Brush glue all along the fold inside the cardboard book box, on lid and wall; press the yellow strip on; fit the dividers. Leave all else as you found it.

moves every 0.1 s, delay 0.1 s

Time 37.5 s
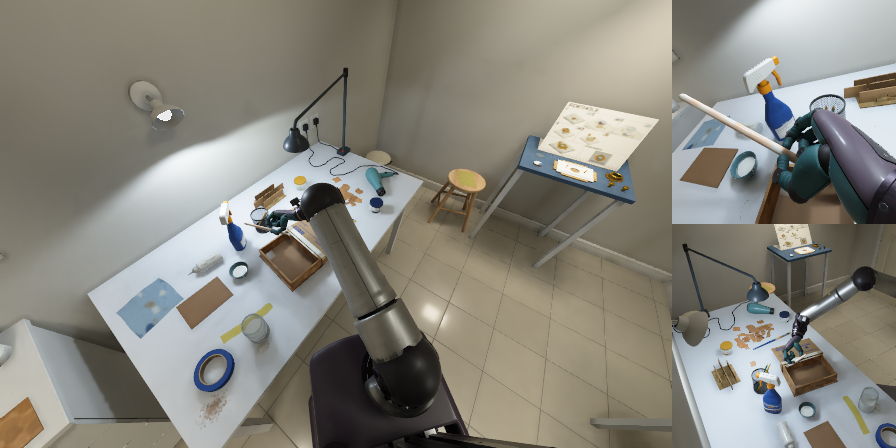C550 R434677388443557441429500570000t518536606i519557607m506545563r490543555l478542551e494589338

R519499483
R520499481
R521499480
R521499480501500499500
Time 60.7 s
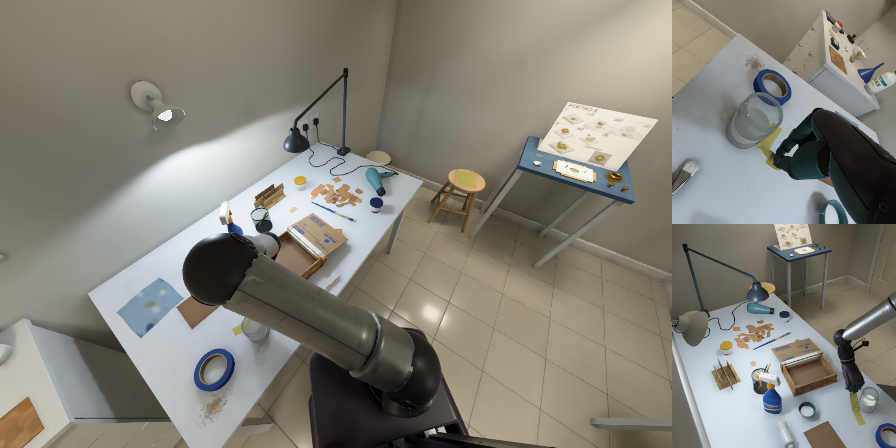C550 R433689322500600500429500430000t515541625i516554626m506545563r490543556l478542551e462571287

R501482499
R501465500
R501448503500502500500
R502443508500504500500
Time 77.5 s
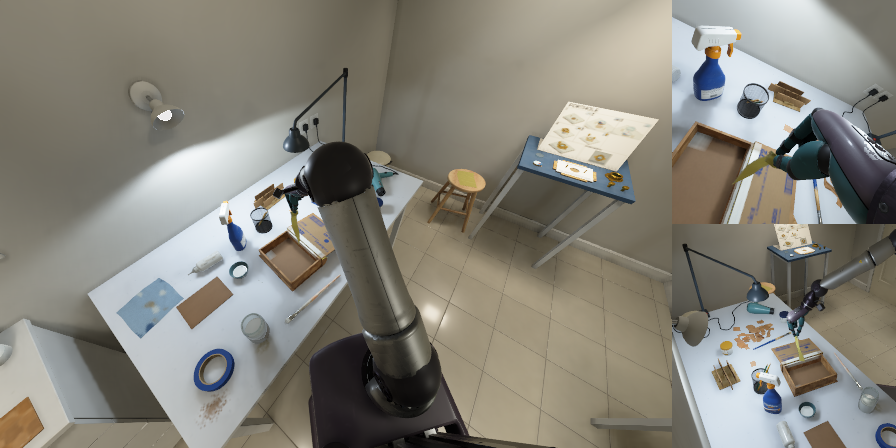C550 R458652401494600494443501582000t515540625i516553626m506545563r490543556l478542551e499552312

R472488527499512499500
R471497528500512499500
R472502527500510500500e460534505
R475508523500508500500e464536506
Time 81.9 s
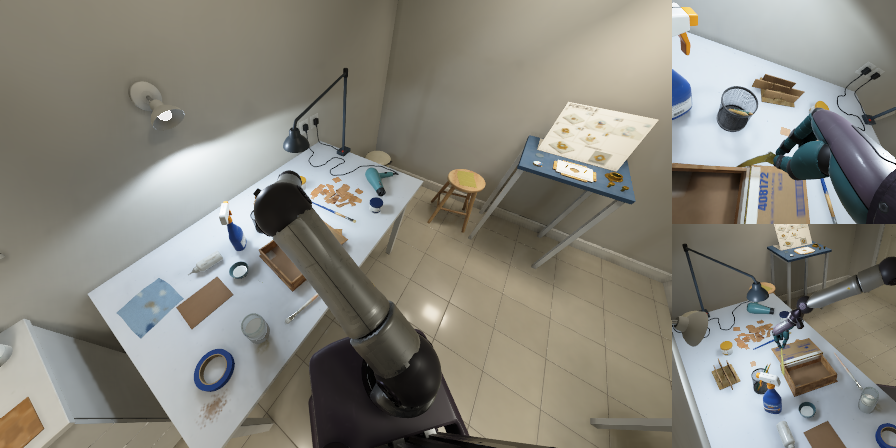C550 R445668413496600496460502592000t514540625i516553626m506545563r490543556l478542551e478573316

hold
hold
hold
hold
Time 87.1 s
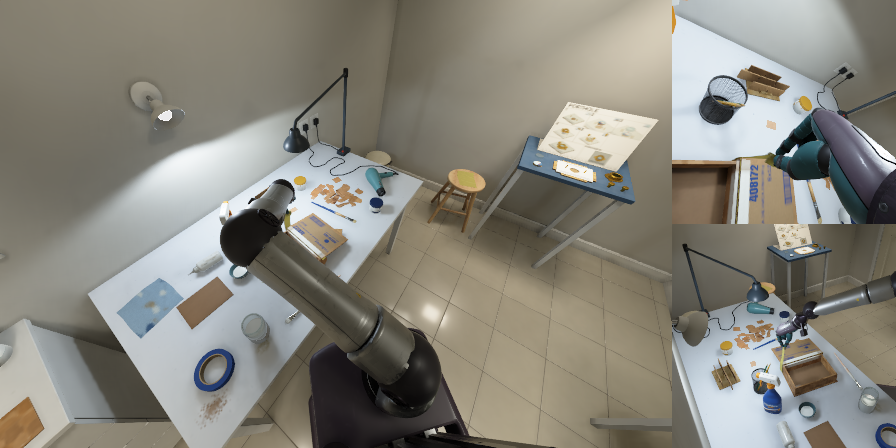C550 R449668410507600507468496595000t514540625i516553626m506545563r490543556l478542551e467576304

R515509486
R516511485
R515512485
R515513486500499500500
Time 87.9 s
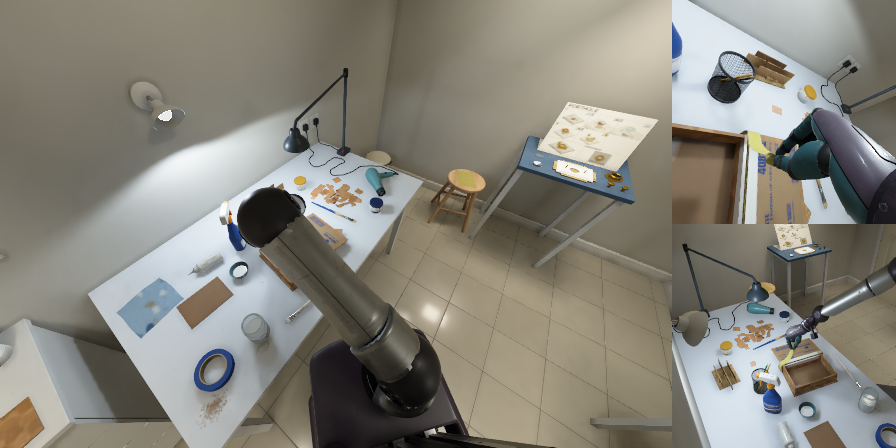C550 R459677402506600507465496594000t514540625i516553626m506545563r490543556l478542551e478566310

R511517489499495500500
R511516490499495500500
R511515490499495501500e547496532
R510513491499495501500e544500529
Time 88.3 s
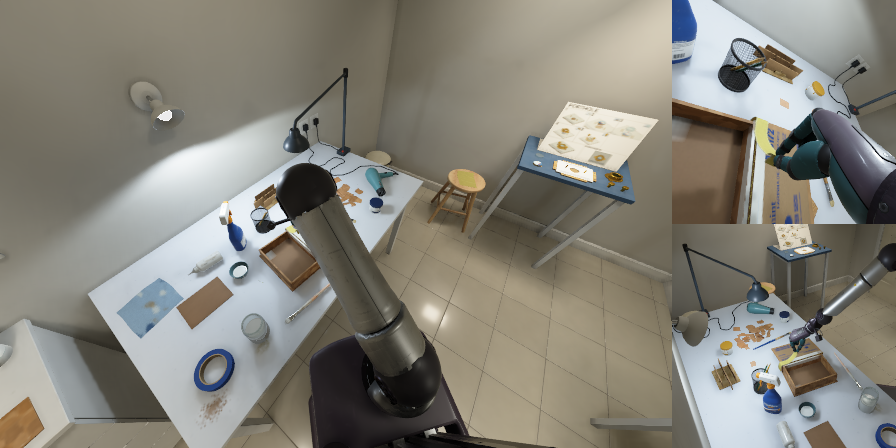C550 R462683399506600506460497592000t514540625i516553626m506545563r490543556l478542551e489563318

R507509493499496501500e531501520
Re516502510
hold
hold
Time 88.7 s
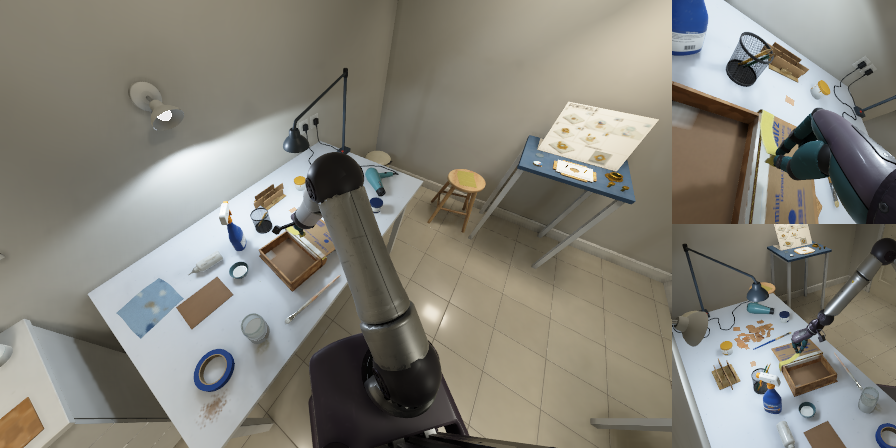C550 R463686397505600505457498590000t514540625i516553626m506545563r490543556l478542551e501563325

R501499499
hold
hold
hold
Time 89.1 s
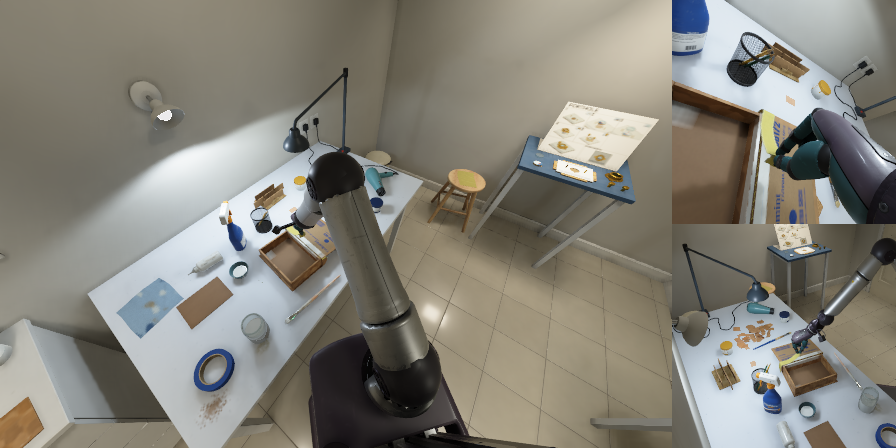C550 R463686396505600505457498590000t514540625i516553626m506545563r490543556l478542551e501563325

hold
hold
hold
hold
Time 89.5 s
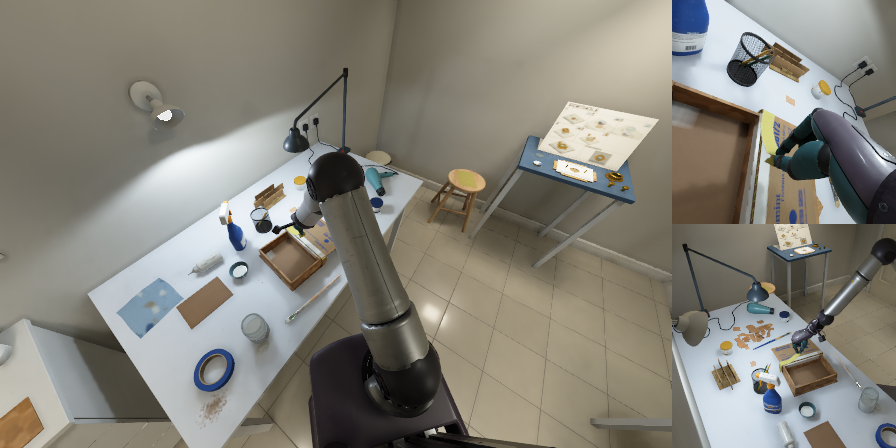C550 R463686396505600505457498590000t514540625i516553626m506545563r490543556l478542551e501563325

hold
hold
hold
hold
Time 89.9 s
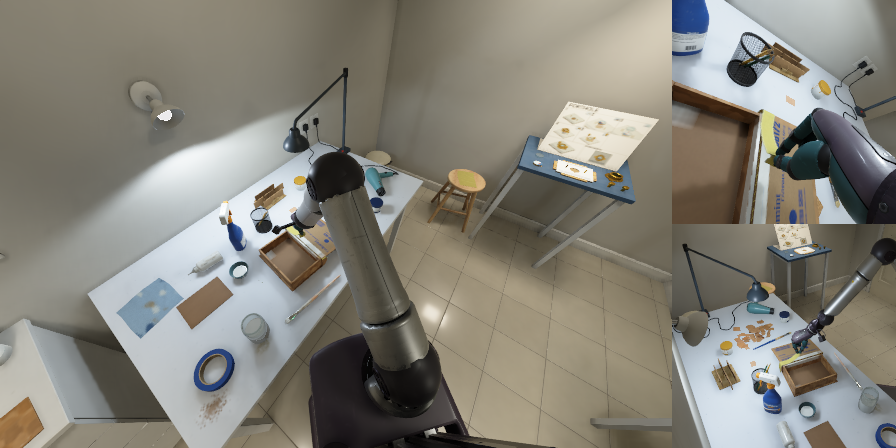C550 R463686396505600505457498590000t514540625i516553626m506545563r490543556l478542551e501563325

R503502494500498500500
R505503490499496501500
R509504487499494501500
R510503488499493501500
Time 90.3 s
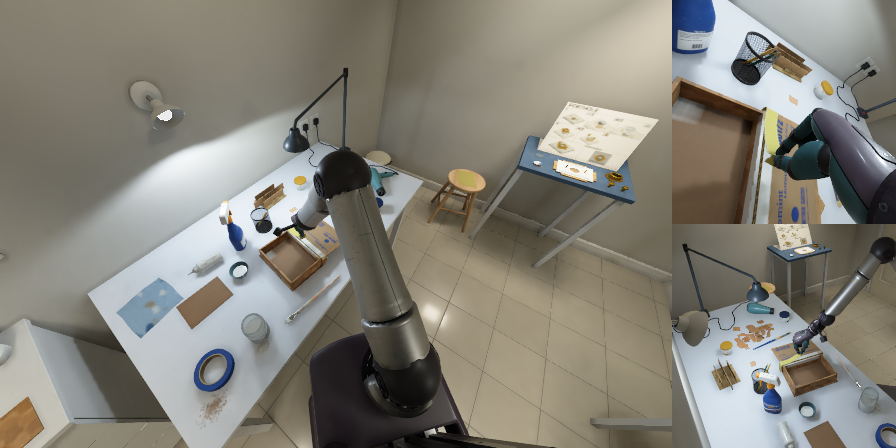C550 R465687394505600505453498588000t514540625i516553626m506545563r490543556l478542551e507563328

R511503487499492501500
R511502488499492501500
R512503488499492501500
R511502489499493501500
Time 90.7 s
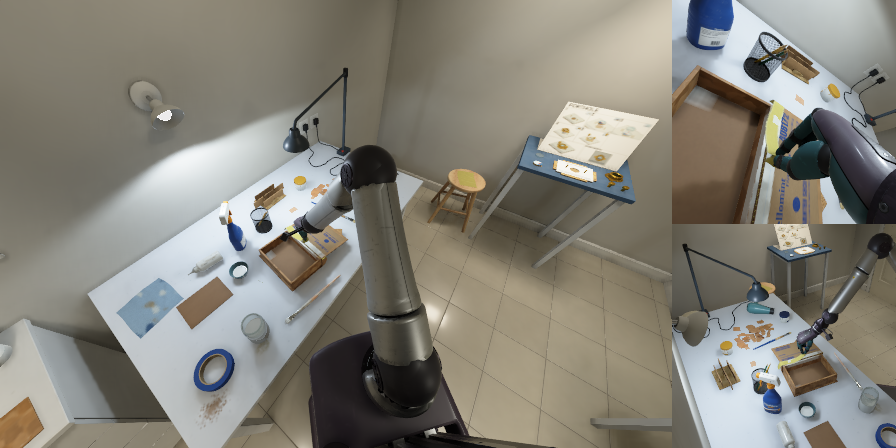C550 R468688390504600504445499584000t515540625i516553626m506545563r490543556l478542551e519563332

R508501492
hold
R501499498500499500500
hold
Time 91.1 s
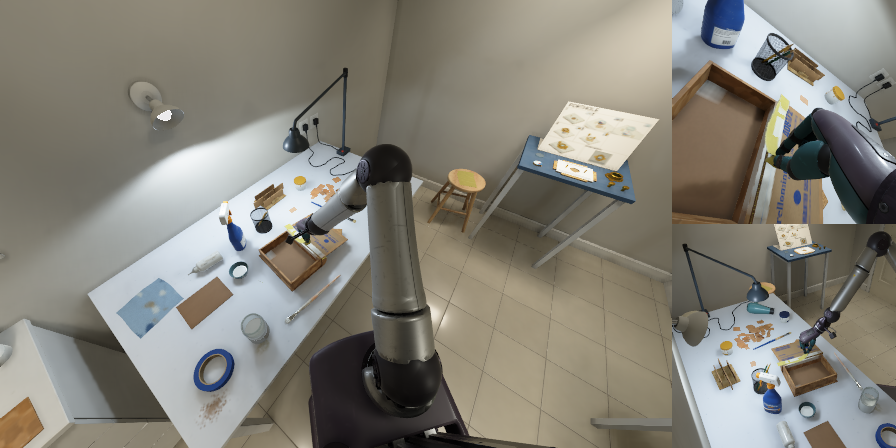C550 R470689388503600503442499581000t515540625i516553626m506545563r490543556l478542551e523564333

hold
R505500496500498500500
R508500493500497500500
R511501491499496501500
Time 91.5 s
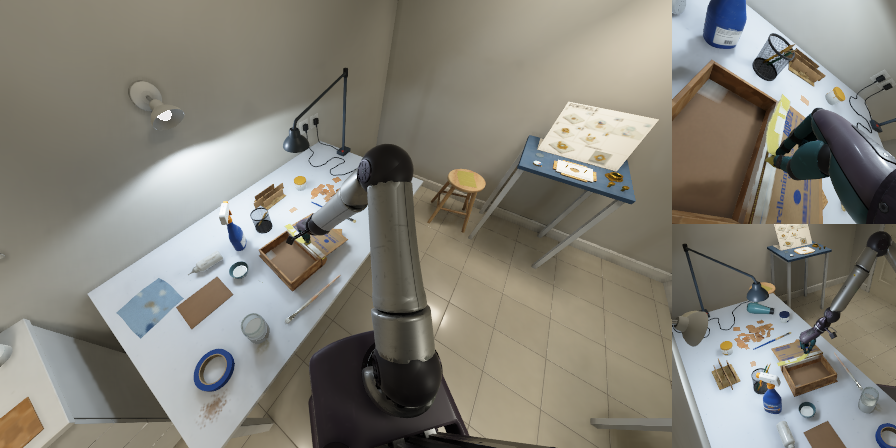C550 R470689388503600503441499581000t515540625i516553626m506545563r490543556l478542551e524564333

R510500490499495501500
R511500490499495501500e526504504
R511500490499495501500e526504504
R511500491499495501500e525505503
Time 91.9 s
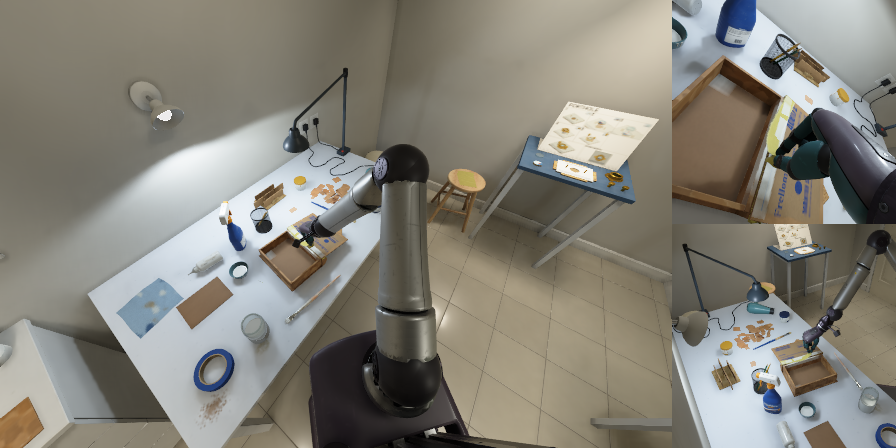C550 R474689384502600502436500577000t515540625i516553626m506545563r490543556l478542551e534565334

R510500491500495501500e522504502
R507500493500496500500e515503501
R504499496500498500500
hold
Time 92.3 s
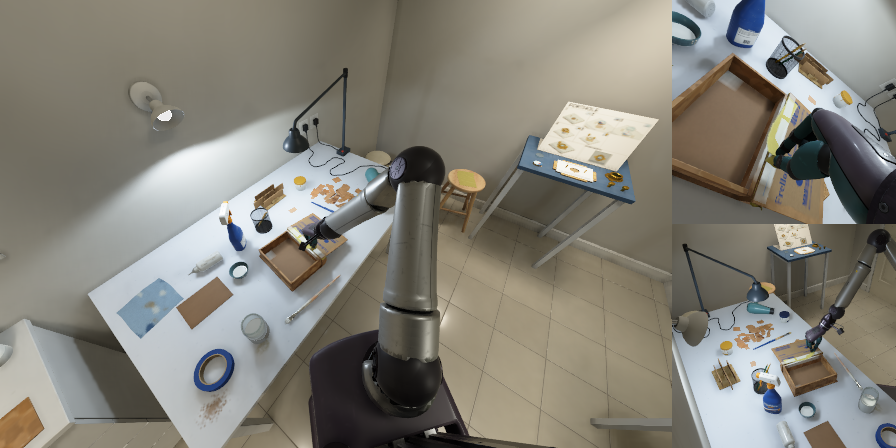C550 R476689382502600502432499574000t515540625i516553626m506545563r490543556l478542551e540566335

hold
hold
R502504500500498500500
R503507502499495501500
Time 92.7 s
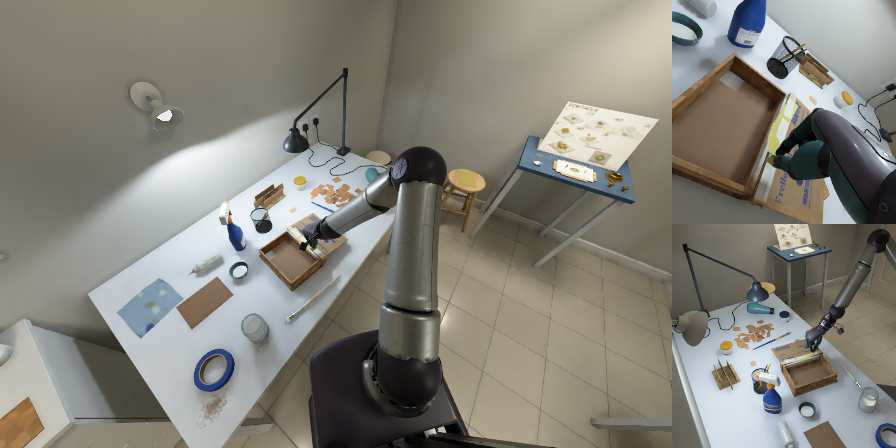C550 R477690382502600502432500573000t515540625i516553626m506545563r490543556l478542551e540566335

R505509504499493501500
R507507506499491501500
R508504507499489501500
R508502509499488501500
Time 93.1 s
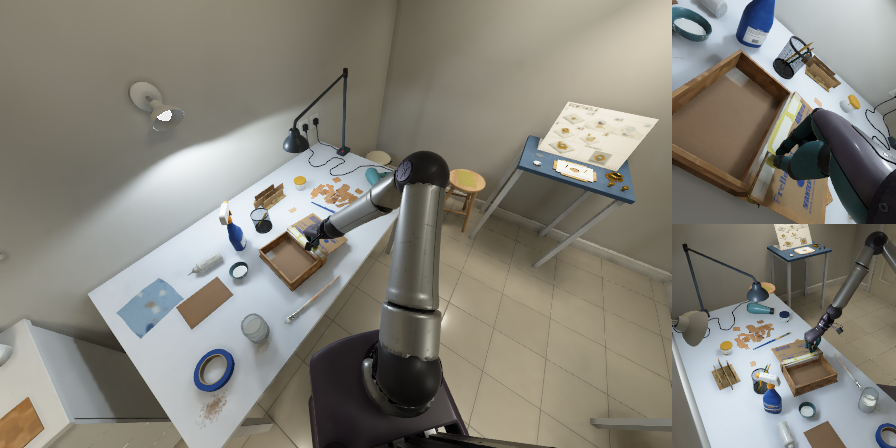C550 R478692384501600501425500566000t515540625i516553626m506545563r490543556l478542551e544570337

R508501510499488501500
R507501509500489501500e502505503
R505500506e500503502
Re498501501
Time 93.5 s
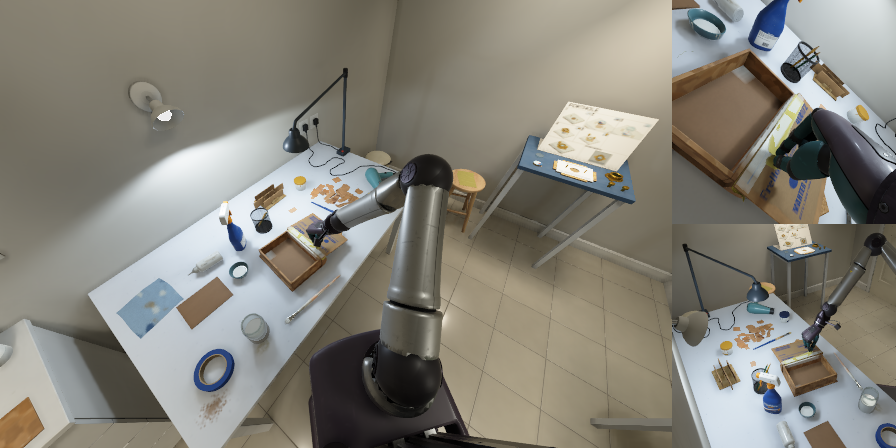C550 R480693387500600500417500556000t515540625i516553626m506545563r490543556l478542551e546572338

R501499501500499500500
hold
hold
hold
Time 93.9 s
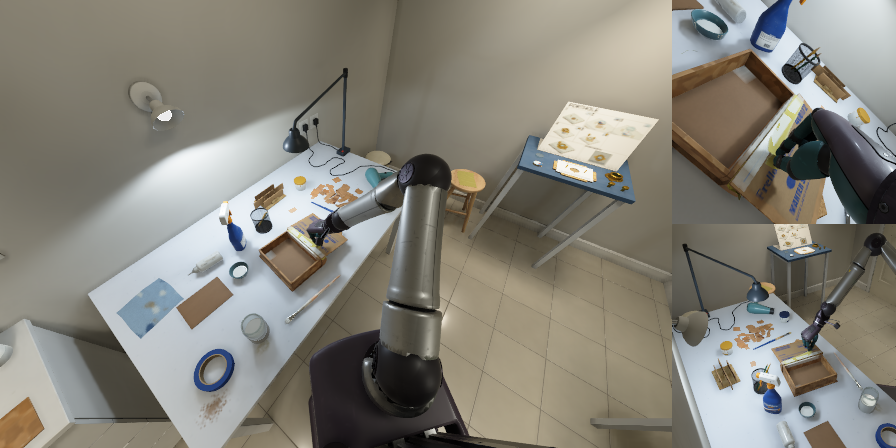C550 R481693387500600500416500555000t515540625i516553626m506545563r490543556l478542551e545572338

hold
hold
hold
hold
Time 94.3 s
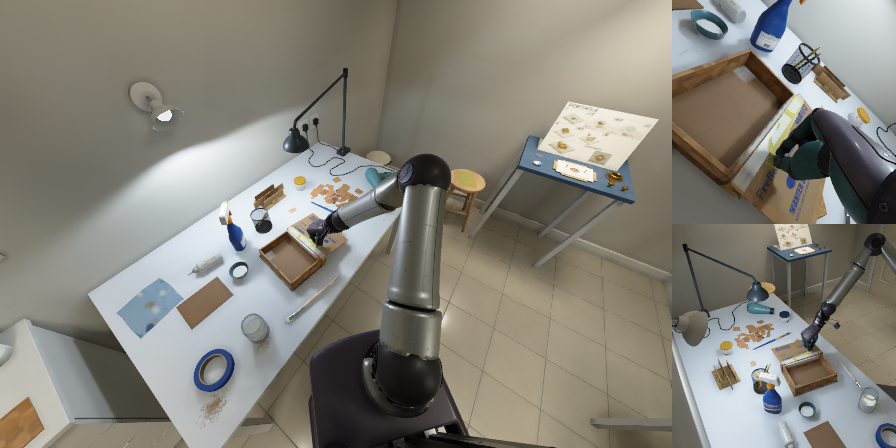C550 R481693387500600500417500555000t515540625i516553626m506545563r490543556l478542551e545572338

hold
hold
hold
hold
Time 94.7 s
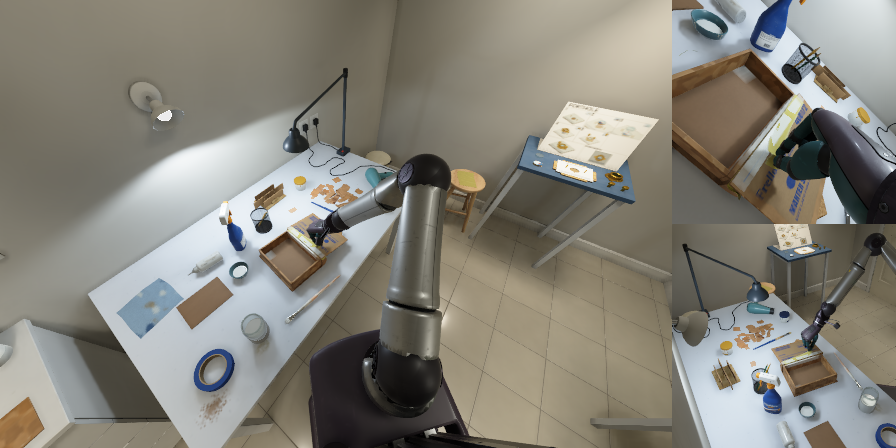C550 R481693387500600500417500555000t515540625i516553626m506545563r490543556l478542551e545572338

R503500502500497500500
R505500506500493500500
R507501508500491500500
R507500509500491500500
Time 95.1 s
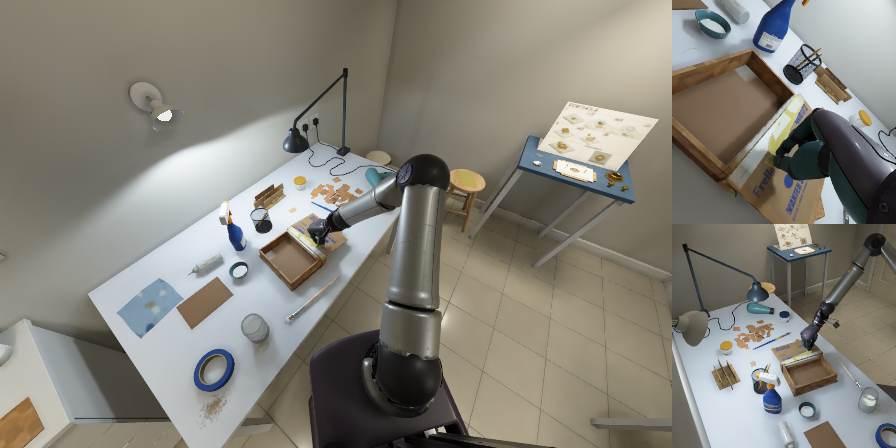C550 R482693389500600500413500550000t515540625i516553626m506545563r490543556l478542551e544572338

R503493506501499499500
R497484505503509498500
R492477502504516498500
R490475503504519498500
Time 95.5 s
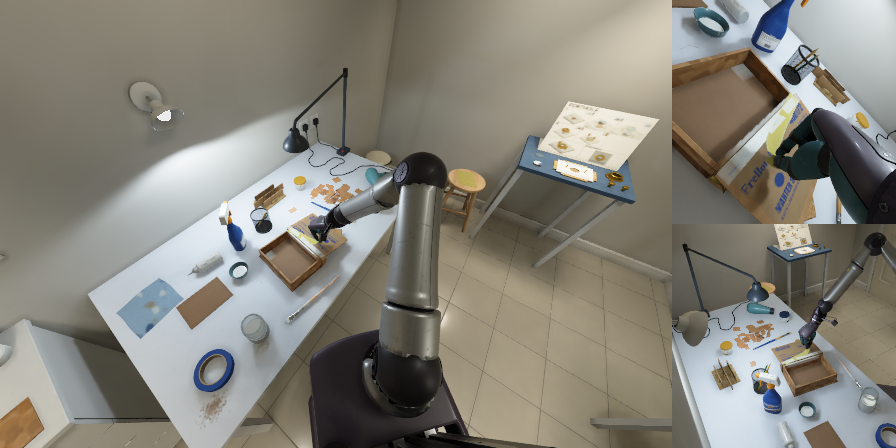C550 R481689391502600502416500555000t515540625i516553626m506545563r490543556l478542551e541568336

R488475504503519498500
R486475506503519498500
R485475506503518498500
R484475506503516499500
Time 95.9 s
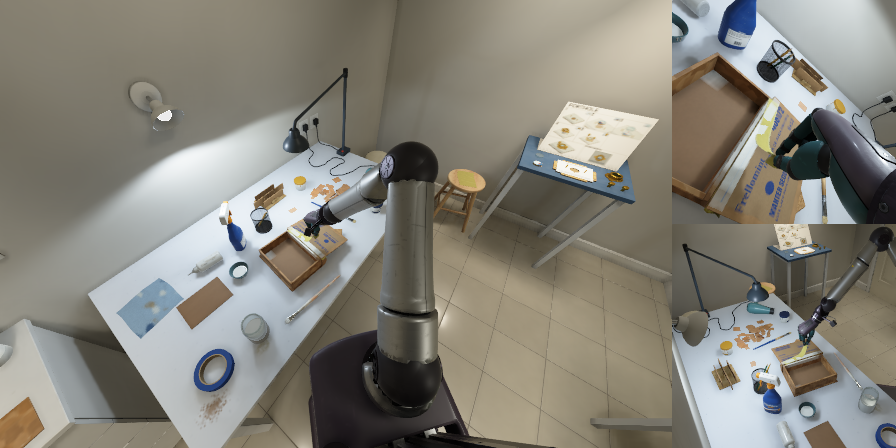C550 R478682393504600505429500570000t515540625i516553626m506545563r490543556l478542551e534562332

R483476507502514499500
R483476507502513499500
R482479504502515500500
R482482499502518500500
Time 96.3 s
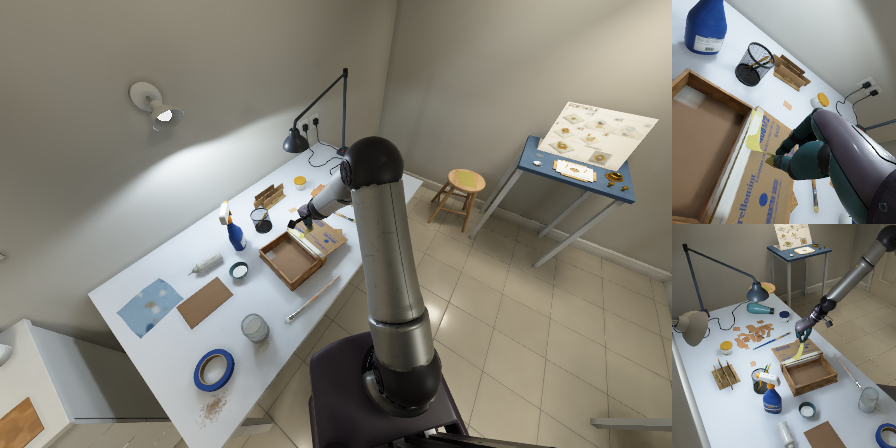C550 R472674396506600506442499581000t514540625i516553626m506545563r490543556l478542551e516555323

R483488493502520501500
R484491491502520501500
R490495492502515501500
R496496496
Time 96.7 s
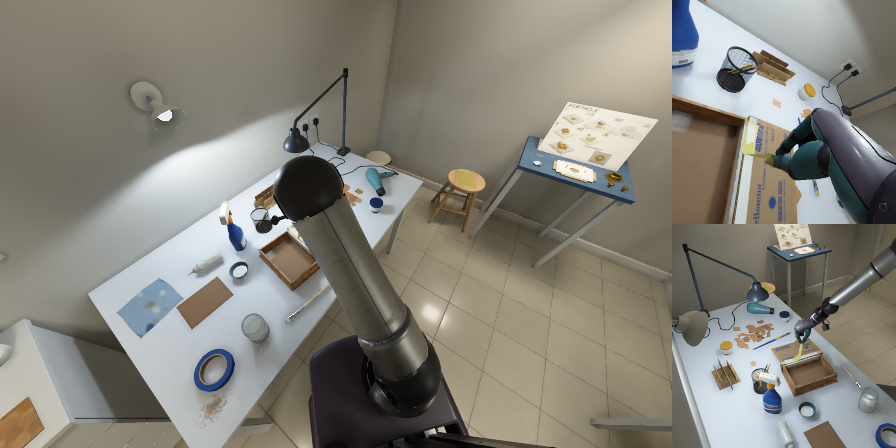C550 R466671394506600506462497592000t514540625i516552626m506545563r490543556l478542551e491555309

hold
hold
hold
hold
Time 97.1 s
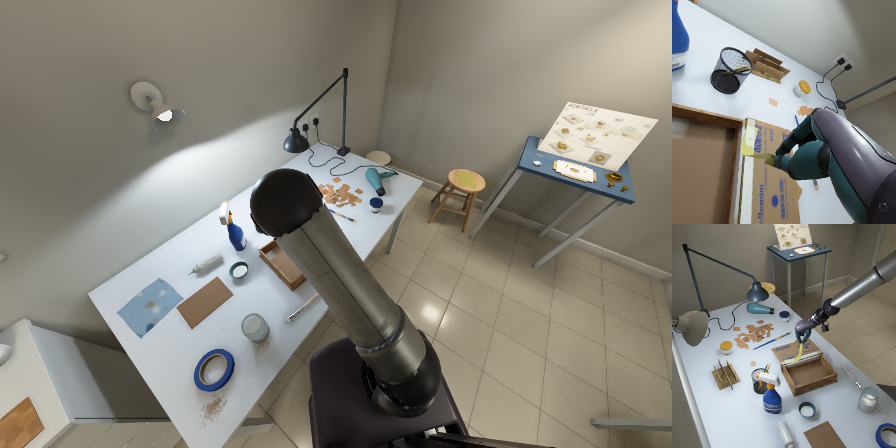C550 R465670394506600507466496594000t514540625i516552626m506545563r490543556l478542551e484556304

hold
R498495502500501500500
R495490506
R492486508501501500500
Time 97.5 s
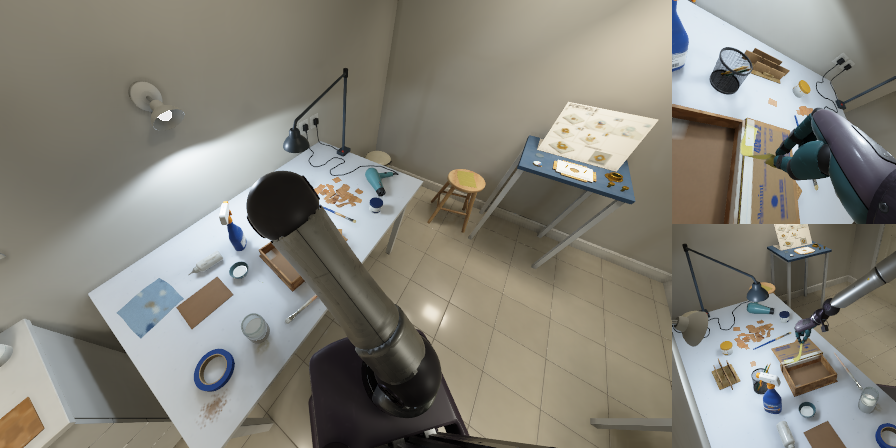C550 R464669395507600507467496594000t514540625i516552626m506545563r490543556l478542551e480558302

R492485508
R492485508500501500500
R492486508
R491486508
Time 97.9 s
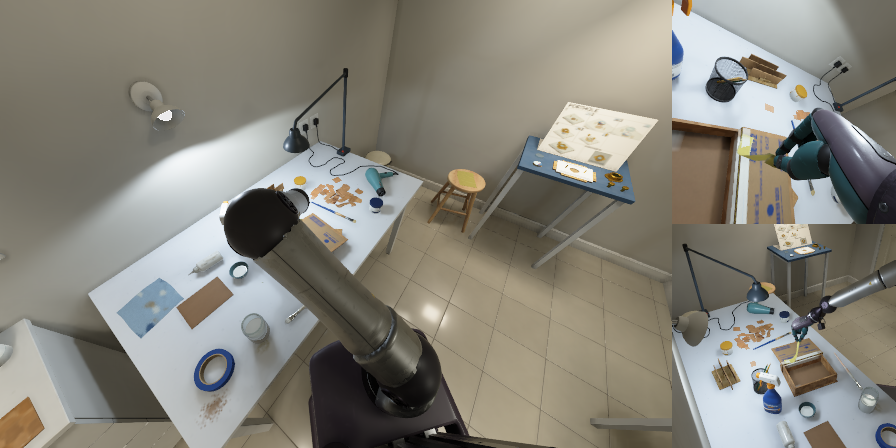C550 R462664397507600507468495594000t514540625i516552626m506545563r490543556l478542551e476560299

R492488507
R495491504
hold
hold
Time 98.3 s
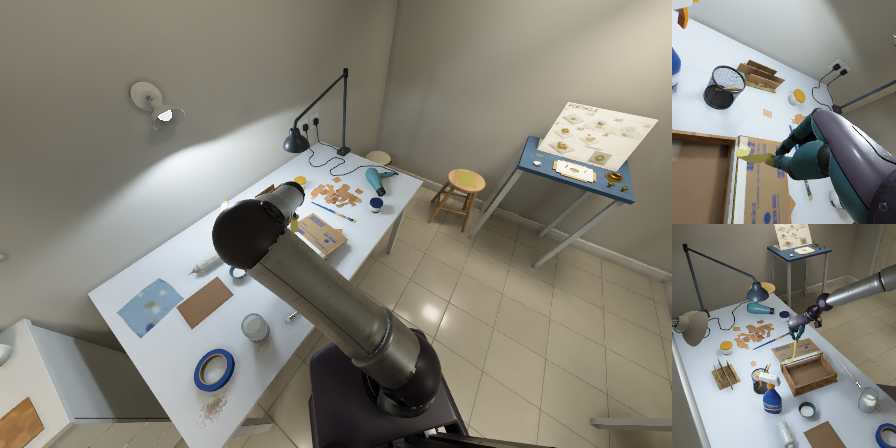C550 R459661400507600507468496595000t514540625i516552626m506545563r490543556l478542551e471563296

hold
hold
hold
hold
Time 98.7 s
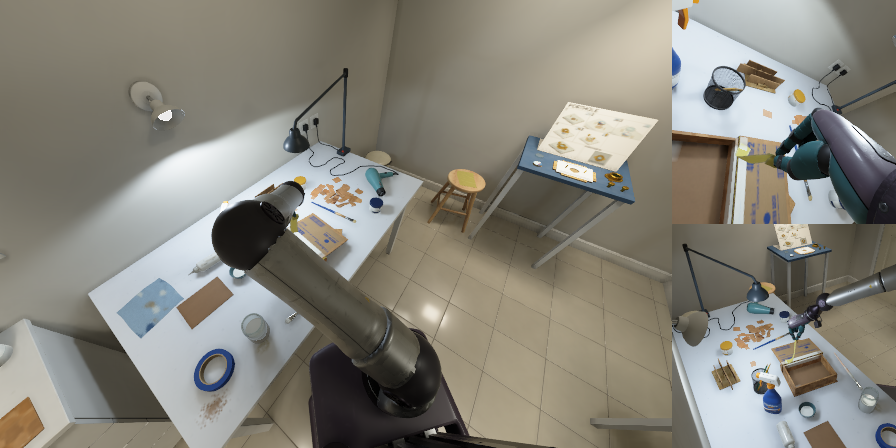C550 R459661400507600507468496595000t514540625i516552626m506545563r490543556l478542551e471563296

hold
hold
hold
hold
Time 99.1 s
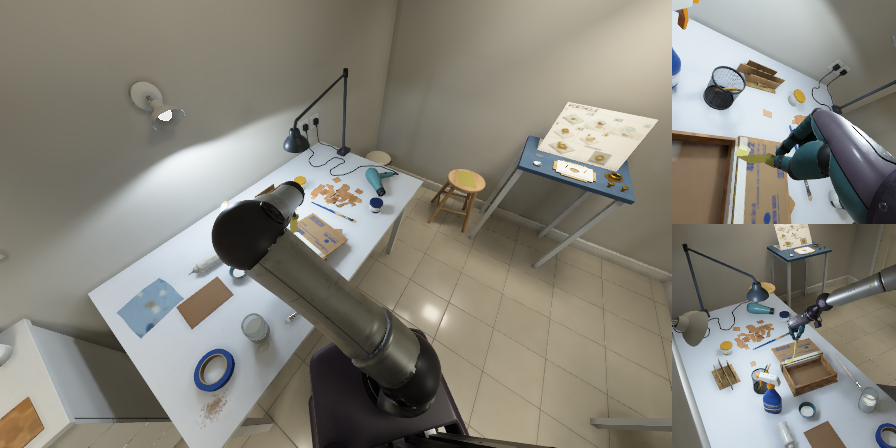C550 R459661400507600507468496595000t514540625i516552626m506545563r490543556l478542551e471563296

hold
hold
hold
hold
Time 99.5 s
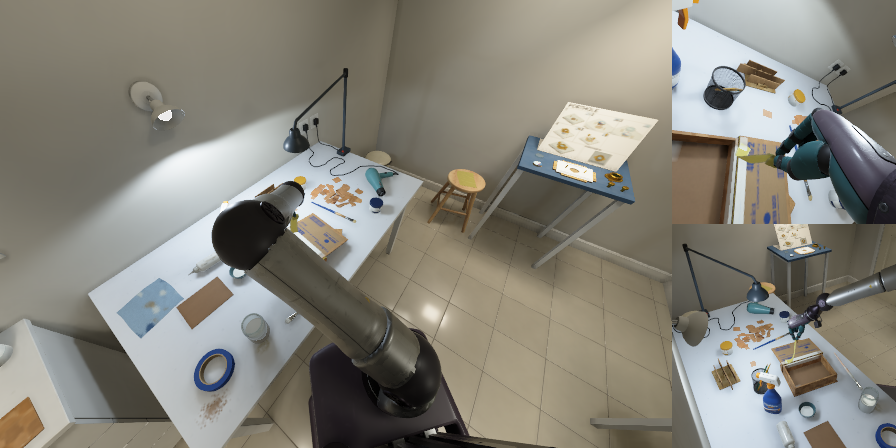C550 R459661400507600507468496595000t514540625i516552626m506545563r490543556l478542551e471563296

R496495505500499500500
R491490510500498500500
R487487513
R486486514500498500500
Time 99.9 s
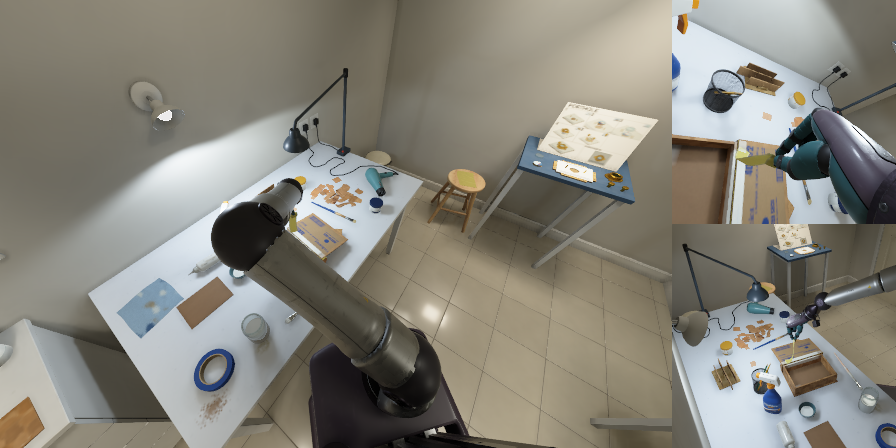C550 R457659402507600507466496594000t514540625i516552626m506545563r490543556l478542551e471565296

R487487513500498500500
R487486514e497509506
R487489514
R486493514
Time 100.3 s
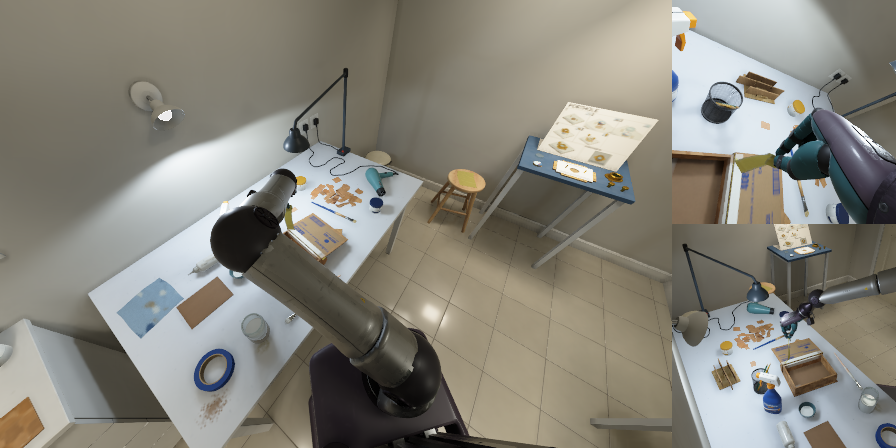C550 R452655407507600507465496593000t514540625i516552626m506545563r490543556l478542551e469568298

R486496513
R488499512
R492500508
hold
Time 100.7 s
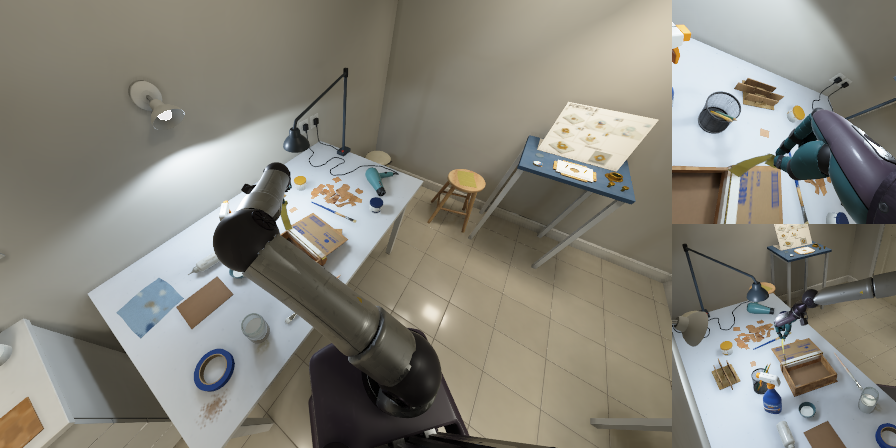C550 R447654412507600507465496593000t514540625i516552626m506545563r490543556l478542551e466573301

R502502499
R506506495
R509508492
R510507490
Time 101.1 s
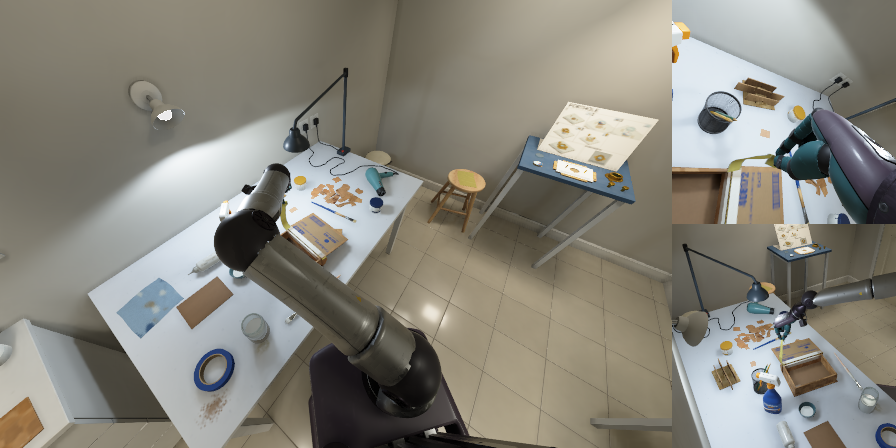C550 R448655411507600507465496593000t514540625i516552626m506545563r490543556l478542551e467573301

R512505488
R513504488
R513504487
R513504487
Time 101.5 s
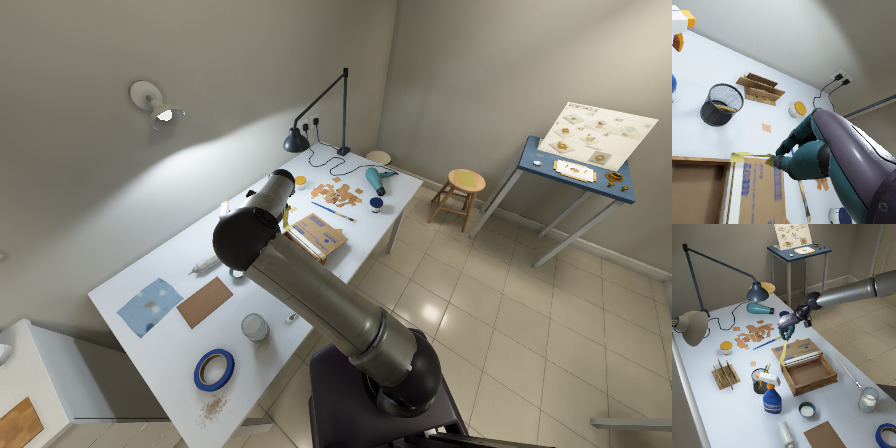C550 R451657408507600507465496593000t514540625i516552626m506545563r490543556l478542551e468570299

R513504487
R513504487
R513504487e509487498
R513504487
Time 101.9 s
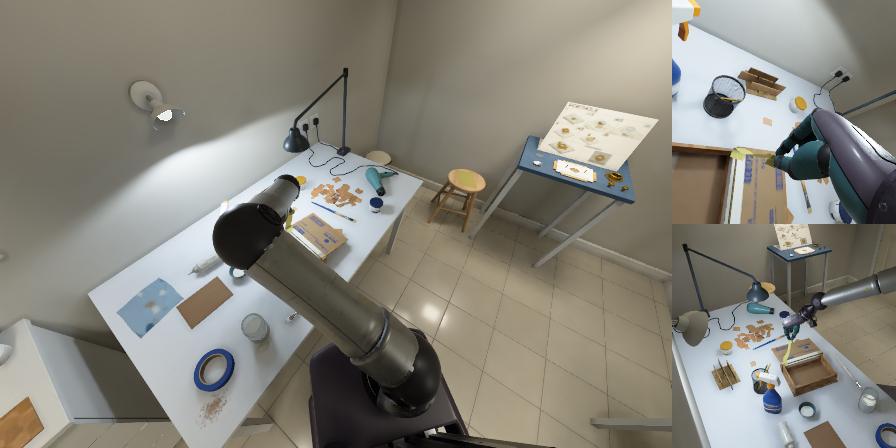C550 R455659403507600507465496593000t514540625i516552626m506545563r490543556l478542551e471565298

R514503488
R513504488
hold
R505501495
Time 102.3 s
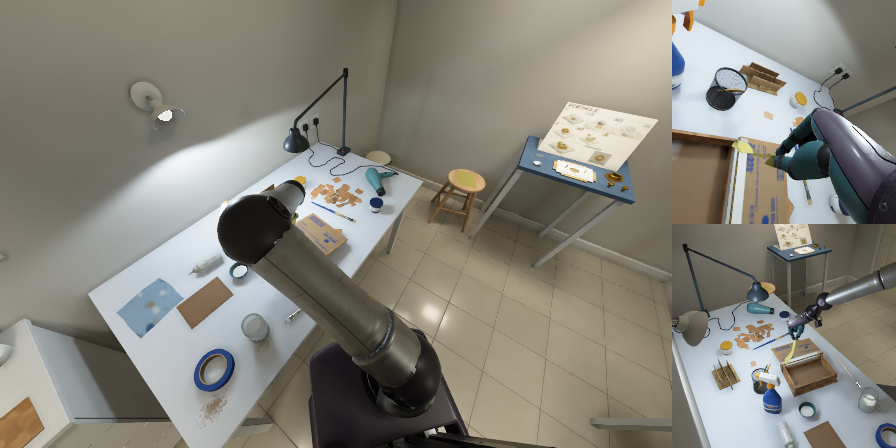C550 R459661399507600507465496593000t514540625i516552626m506545563r490543556l478542551e474562297

hold
hold
hold
hold
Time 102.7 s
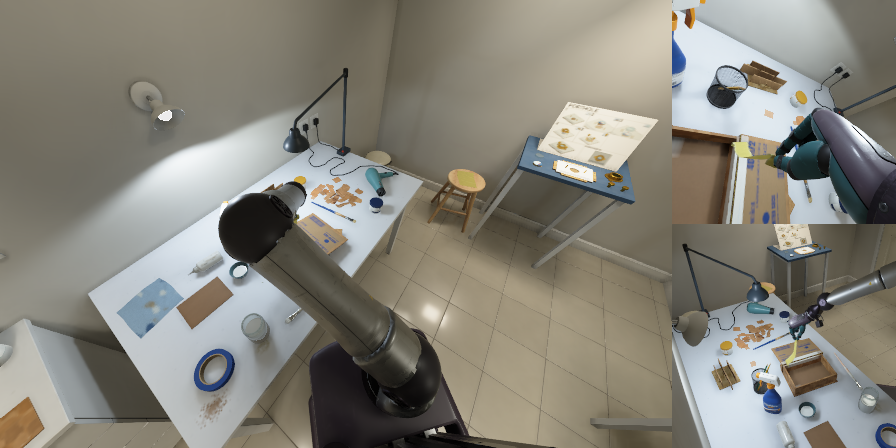C550 R460661399507600507465496593000t514540625i516552626m506545563r490543556l478542551e474561297

hold
hold
hold
hold
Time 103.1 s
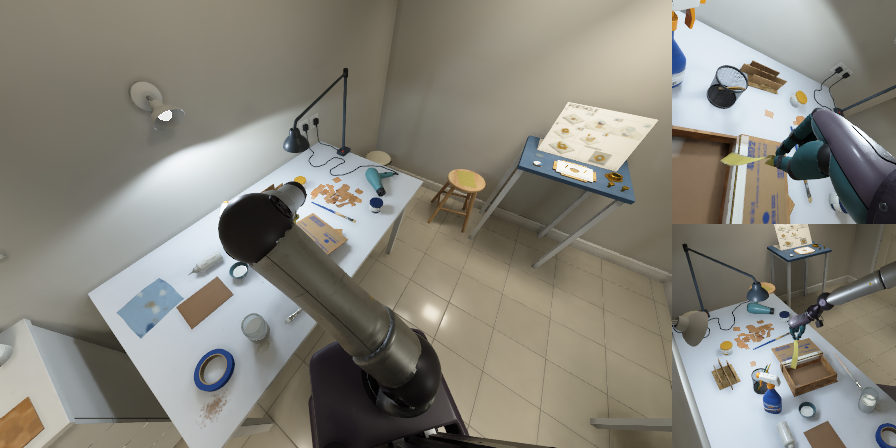C550 R460661399507600507465496593000t514540625i516552626m506545563r490543556l478542551e474561297

hold
hold
hold
hold
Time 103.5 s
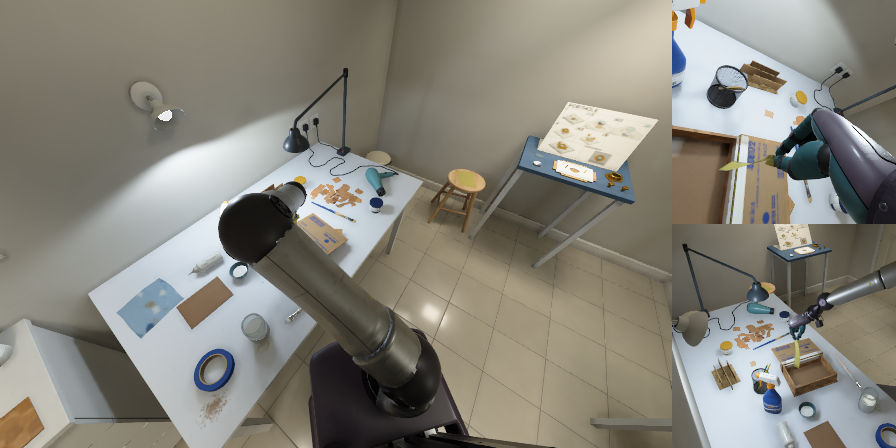C550 R460661399507600507465496593000t514540625i516552626m506545563r490543556l478542551e474561297

hold
hold
hold
hold
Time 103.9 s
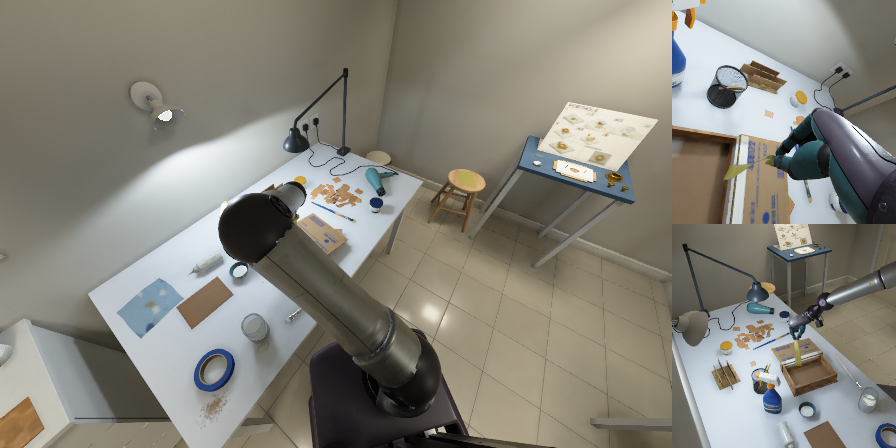C550 R460661399507600507465496593000t514540625i516552626m506545563r490543556l478542551e474561297

hold
hold
hold
hold
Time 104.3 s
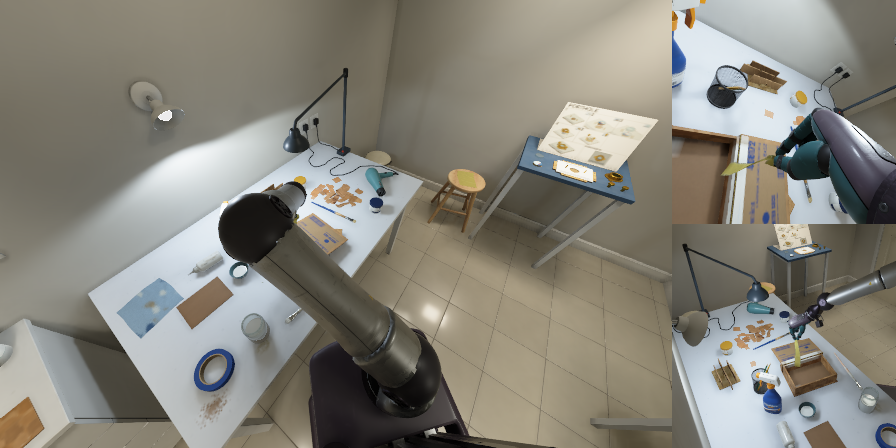C550 R460661399507600507465496593000t514540625i516552626m506545563r490543556l478542551e474561297

hold
hold
hold
hold
